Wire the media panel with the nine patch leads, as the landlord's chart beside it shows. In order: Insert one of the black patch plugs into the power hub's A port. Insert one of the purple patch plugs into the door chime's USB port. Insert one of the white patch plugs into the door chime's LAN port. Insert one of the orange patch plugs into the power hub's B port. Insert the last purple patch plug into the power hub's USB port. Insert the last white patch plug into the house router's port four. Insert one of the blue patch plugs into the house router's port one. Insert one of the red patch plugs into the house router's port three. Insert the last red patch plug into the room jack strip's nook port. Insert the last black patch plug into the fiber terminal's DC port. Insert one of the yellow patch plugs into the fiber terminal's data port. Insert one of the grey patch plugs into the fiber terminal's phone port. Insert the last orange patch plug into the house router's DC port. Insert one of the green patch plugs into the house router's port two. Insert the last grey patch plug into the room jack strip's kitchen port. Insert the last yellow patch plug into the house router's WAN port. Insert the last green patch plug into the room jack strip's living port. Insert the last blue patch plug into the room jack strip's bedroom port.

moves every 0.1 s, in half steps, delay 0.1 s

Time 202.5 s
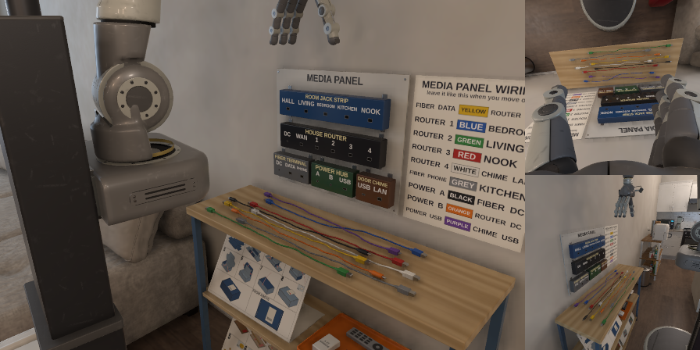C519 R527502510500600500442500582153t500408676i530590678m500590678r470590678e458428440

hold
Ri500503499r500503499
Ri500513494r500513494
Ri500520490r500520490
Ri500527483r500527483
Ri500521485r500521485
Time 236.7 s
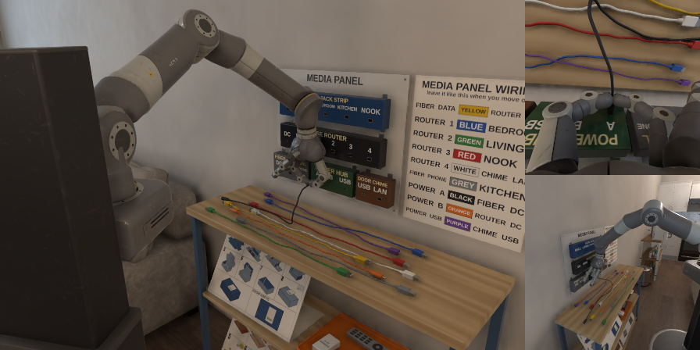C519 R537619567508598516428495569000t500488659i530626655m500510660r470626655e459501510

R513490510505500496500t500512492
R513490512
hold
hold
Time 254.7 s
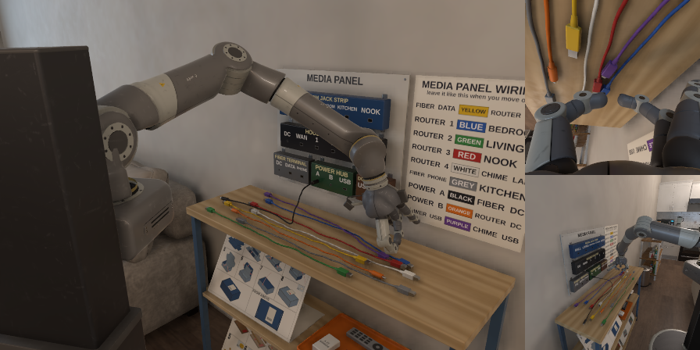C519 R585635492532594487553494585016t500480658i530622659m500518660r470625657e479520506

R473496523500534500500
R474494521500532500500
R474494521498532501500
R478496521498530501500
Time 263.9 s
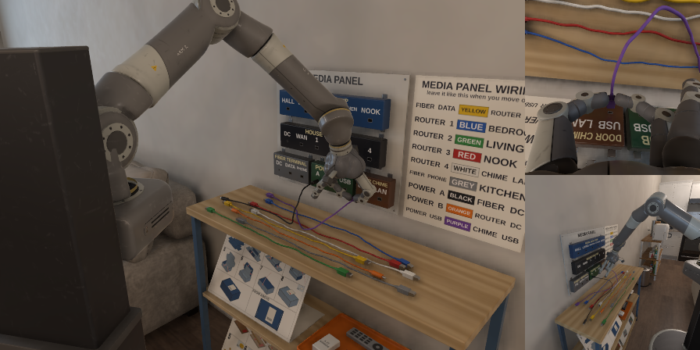C519 R564618531527594523429503570008t500482658i530617663m500513661r470621660e473490495

hold
hold
R507494506501500497500
R513488512502500495500
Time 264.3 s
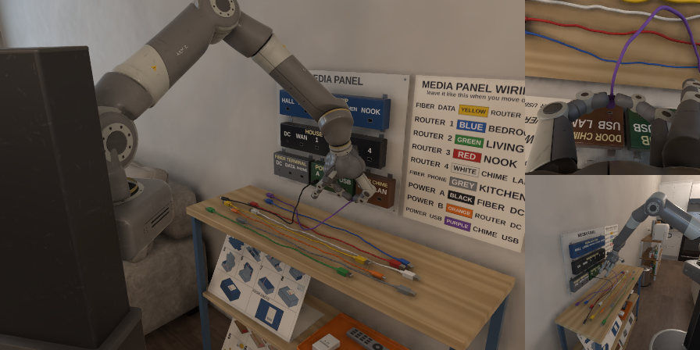C519 R564618531527593524429503570008t500482658i530617663m500513661r470621660e473490495

R511492513
R510502509
R510506509
R510504509
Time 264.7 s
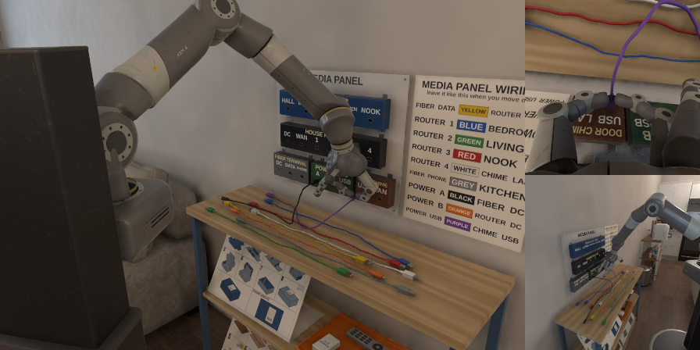C519 R567617534529593524429503570008t500482658i530617663m500513661r470621660e473491495

R507502508
R508500510
R511500511
R511498511
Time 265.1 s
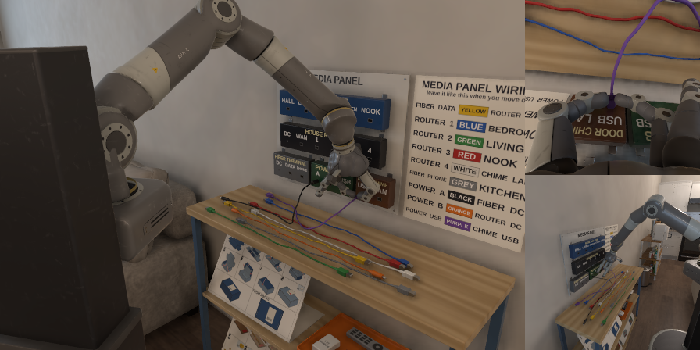C519 R568618535528593524429503570008t500482658i530617663m500513661r470621660e474493496

R510498509
Ri500509492r500505495
hold
hold
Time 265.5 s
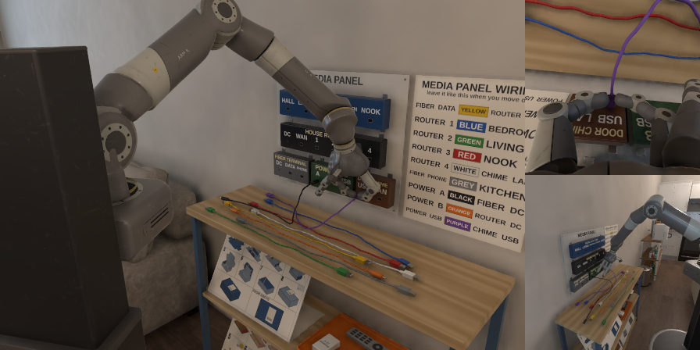C519 R568617535528593524429503570008t500482658i530622659m500514661r470621660e474493496

R501500502
R493500494
R486502486502500499500
R482504481
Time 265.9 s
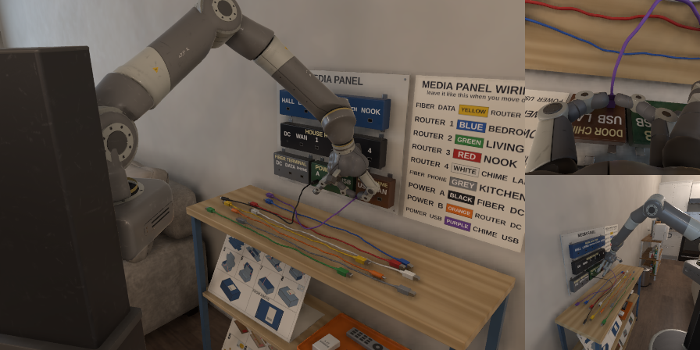C519 R567618535529593525429503570008t500482658i530626656m500513661r470621660e474492496

R485502484502500499500
R492502490
R496500495
hold
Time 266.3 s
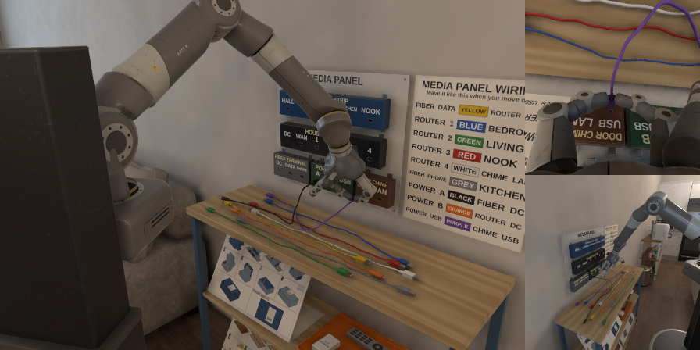C519 R565618532529592526429503570008t500482658i530626655m500513661r470621660e474489494

hold
hold
hold
R505494502507496506500
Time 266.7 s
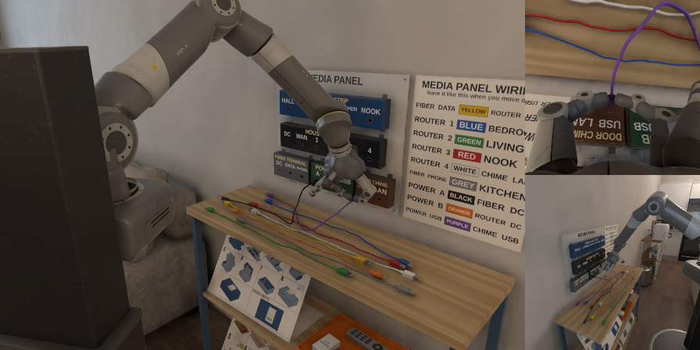C519 R565618532529592526429503570008t500482658i530626655m500513661r470621660e473489493

R511490506513492512500
R516492507512494508500
R512500508
R507504512
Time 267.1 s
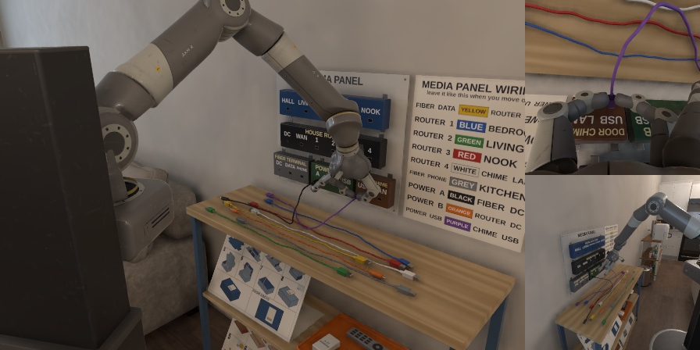C519 R567617533523592533426494567008t500482658i530626655m500513661r470621660e479489489

R508504510
R508504505
R509500507
R510498509
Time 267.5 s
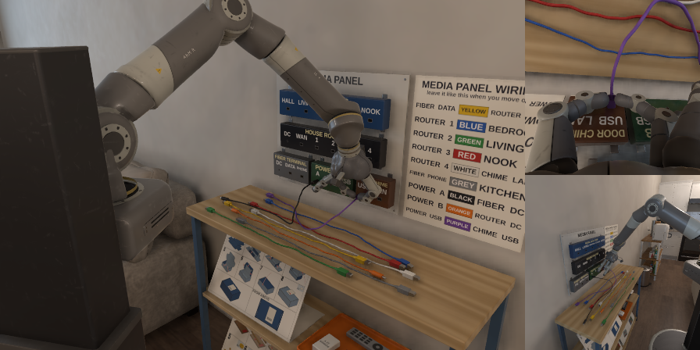C519 R568618535523592533426494567008t500482658i530626655m500514661r470621660e480491490

R511498513
R511498511
hold
hold
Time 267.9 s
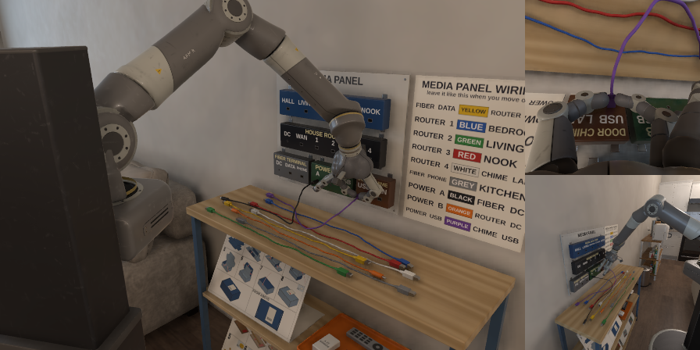C519 R569617535523592533426494567008t500482658i530626655m500514661r470621660e480492490

hold
R511500513
R514500514
R513500512
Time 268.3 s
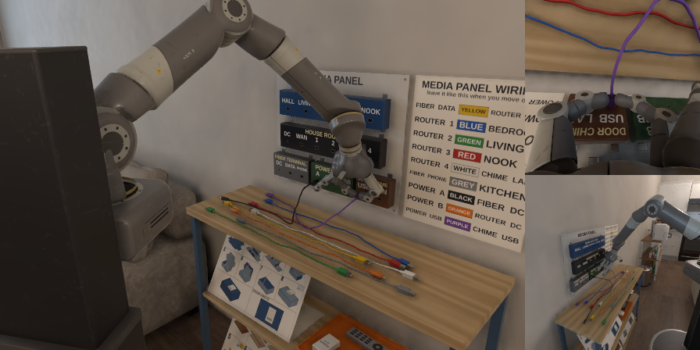C519 R569617536523592533426494567009t500482658i530626655m500514661r470621660e480492490

hold
hold
Rm500487493
R504500505t500504498m500493497r500503498
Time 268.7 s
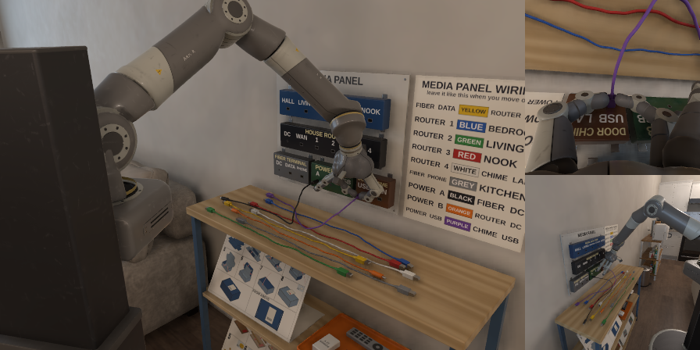C519 R569618536523592533426494567009t500482658i530626655m500514661r470621660e480492491

R500500500t500499500m500499500r500501500
Rt500498500m500502500
Rt500497500m500503500r500499501
Rt500496500m500504500
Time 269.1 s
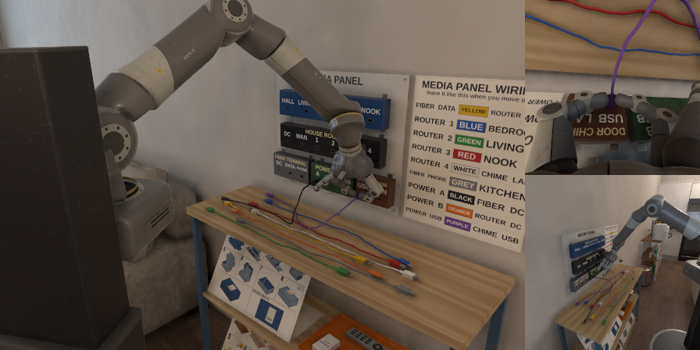C519 R569617536523591533426494567011t500481658i530626655m500515661r470621660e480492490

Rt500495500m500506500r500501499
Rt500498500i500499501r500503498
Rm500502499r500503497
R497494497t500502500m500498499r500503497
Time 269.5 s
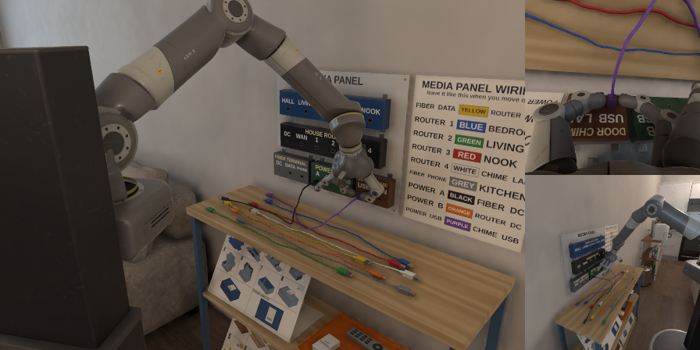C519 R569618536523591533426494567021t500477658i530626656m500521661r470622660e480492490

R483462485i500499501
R467432474500498500500
R449440483501486502500r500501499
R437474503499474503500e481460473
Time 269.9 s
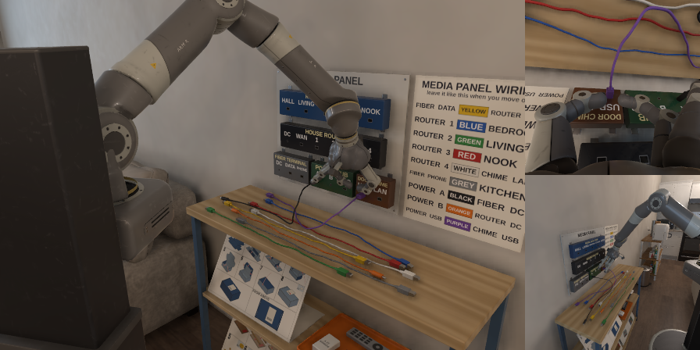C519 R564608532523591534425494566017t500479658i530625657m500519660r470624657e476485488

R439500519496466501500
R444508526498464501500
R445512530499464503500
R448512531499464503500
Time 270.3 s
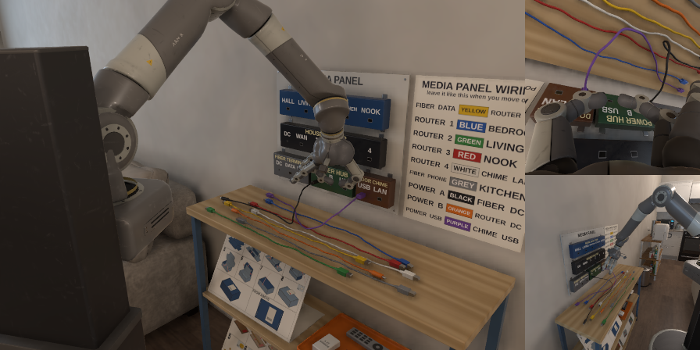C519 R551608536513592537411495545017t500479658i530625657m500519660r470625657e473479484

R448512531498464501500
R447512529498464501500
R446512532499464503500
R448512531499464503500
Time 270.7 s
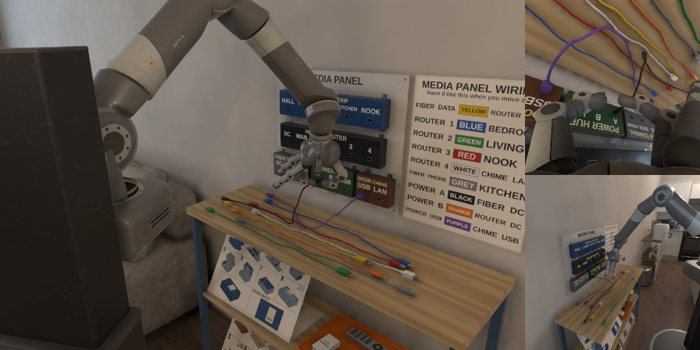C519 R539610543502592538402495519017t500479658i530625657m500519660r470625657e472479485

R448512531498464501500
R448512531500466500500
R447512529500466500500
R447510529498464501500
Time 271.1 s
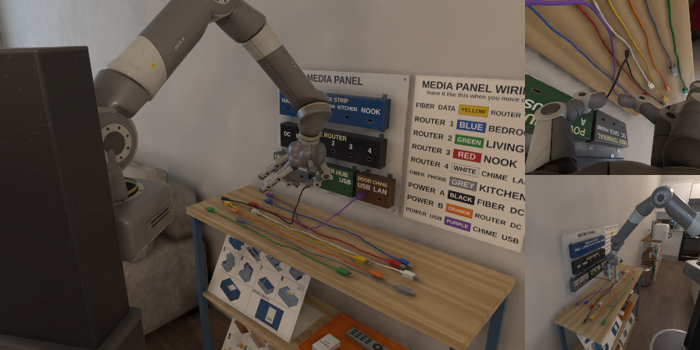C519 R527613550492593536400495492017t500479658i530625657m500519660r470625657e471481487

R448510531498464501500
R448512531500466500500e499510513
R448512531500466500500e499512513
R450510530498464501500e496514517
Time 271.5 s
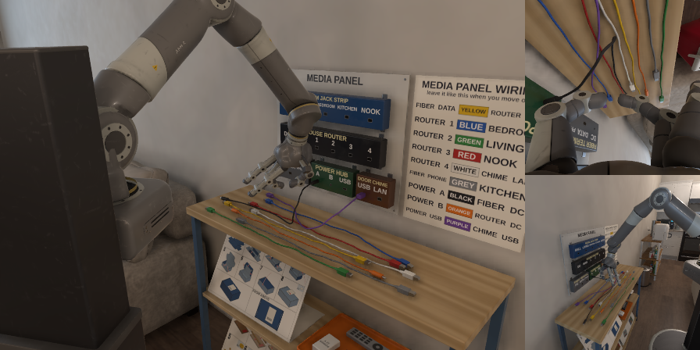C519 R515616556483593532407495465017t500479658i530625657m500519660r470625657e470483490

R448512531497464499500
R448512531499464498500
R447516529500464500500
R449524528500466500500
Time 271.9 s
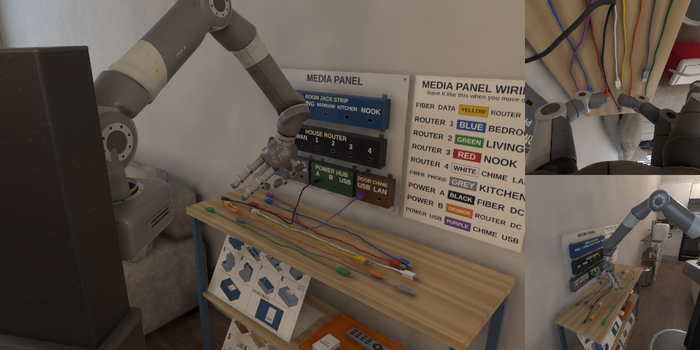C519 R503618563475594525420495440017t500479658i530625657m500519660r470625657e468486495

R460550524500474500500
R470572518498482501500
R484562508500490500500
R497536503
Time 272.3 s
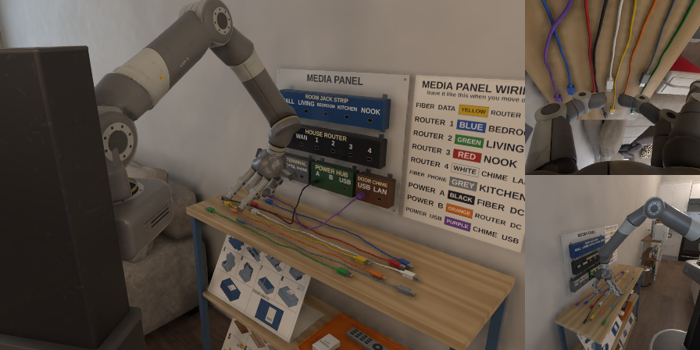C519 R495630567471594519433494426017t500479658i530625657m500519660r470625657e468494501

R501516497
hold
R500502500
hold
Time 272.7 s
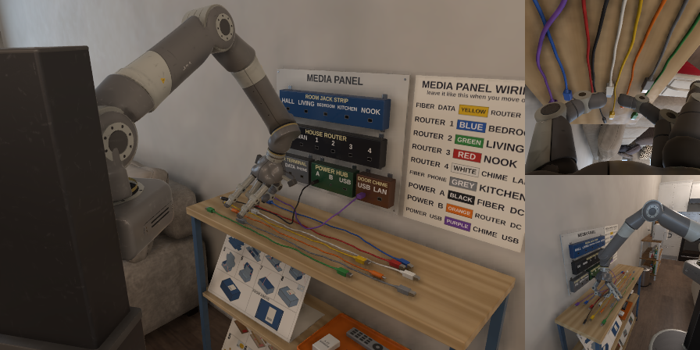C519 R495634567471594520433495426017t500479658i530625657m500519660r470625657e469497503

hold
R496524506
R490548513497498499500e508536516
R491550510e509536513
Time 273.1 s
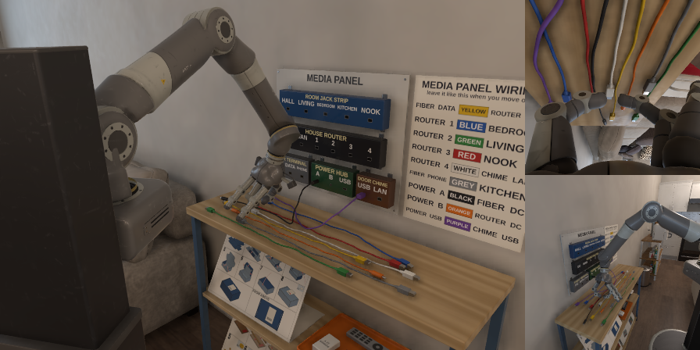C519 R494637568471594519433495426017t500479658i530625657m500519660r470625657e469499504

R496536506e506526510
R498522501502500499500e500514506
R498512501e501506502
R500506500
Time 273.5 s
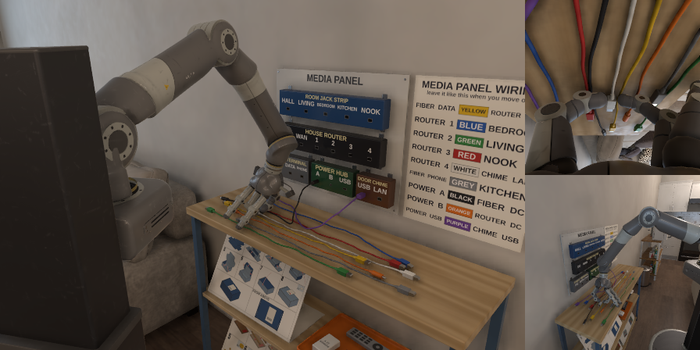C519 R493644569471594519434495425017t500479658i530625657m500519659r470625657e471505506

hold
Rm500500501
hold
hold
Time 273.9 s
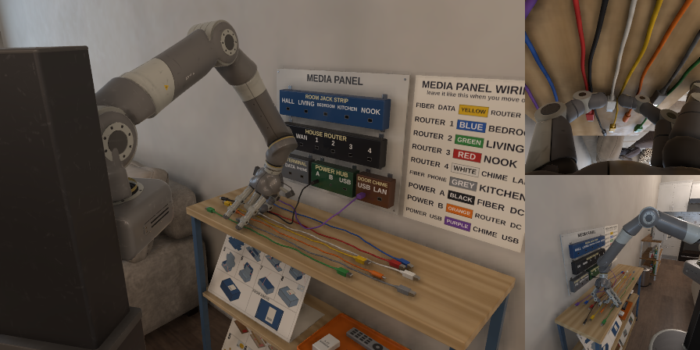C519 R493644570472594519433495425017t500479658i530625657m500519659r470625657e471506506

Rt500505500m500496501
hold
Rm500501501
Rt500504500
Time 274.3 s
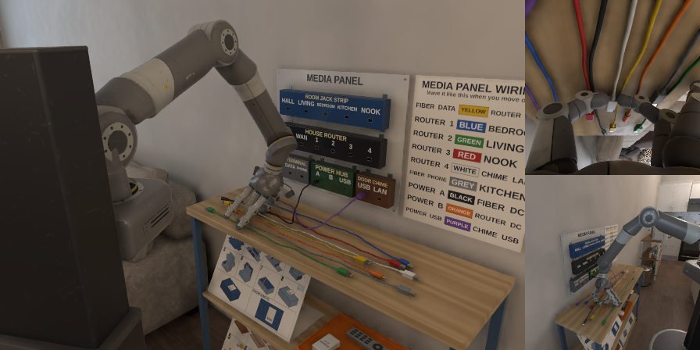C519 R493644569472594519434495425012t500483658i530625657m500518660r470625657e471505506

hold
Rt500504500
Rt500501499i500499501m500496499r500499501
Rt500507495i500495505m500486494r500494505
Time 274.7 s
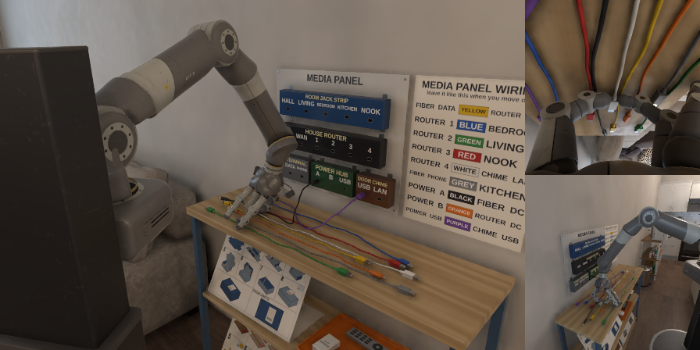C519 R493644570472594519433495426010t500486658i530625657m500519659r470625657e471506506

Rt500512492i500493506m500478488r500493506
Rt500514491i500492507m500476487r500492506
R500498500i500490508r500492506
R500490500t500515490i500490508m500476487r500492506
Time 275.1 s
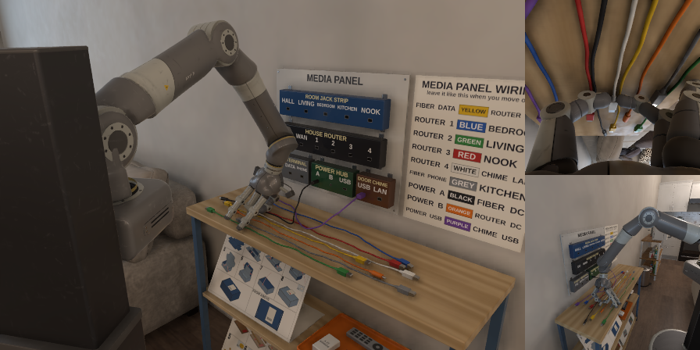C519 R493644569471594518433494426009t500485659i530620662m500517659r470617663e471506506

R500480500t500516489i500490507m500476486r500492505
R500476500i500493505r500492505
R500474500i500496503r500492505
R500476500i500495503r500492505
